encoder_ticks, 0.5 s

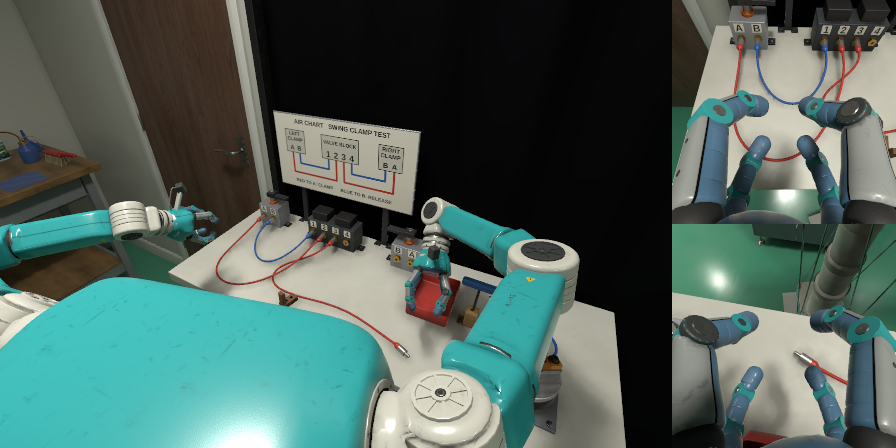R joints 79 46 -81 68 126 -115 0, 408 -254 148, -75 6 -65, 51 67 -54, 58, tips 0 -35 123, 36 0 123, 0 36 123, -36 0 123. L joints 34 86 -34 129 -134 45 10, 502 325 216, 80 -24 -55, 19 -77 61, 37, tips 0 25 123, 25 0 123, 0 -25 123, -25 0 123. Torso joints 487. Base. Camera -139 -228 719, 80 24 -55, 27 -96 -4
2947,2572,1122,2821,3486,739,2052,58,0,-35,123,36,0,123,0,36,123,-36,0,123,2436,3028,1658,3520,518,2562,2162,37,0,25,123,25,0,123,0,-25,123,-25,0,123,487,0,0,2048

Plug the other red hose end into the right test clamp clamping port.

3077,2460,917,2866,3443,783,1807,58,0,-35,123,36,0,123,0,36,123,-36,0,123,2429,3023,1662,3520,514,2563,2161,37,0,25,123,25,0,123,0,-26,123,-25,0,124,489,0,0,2048
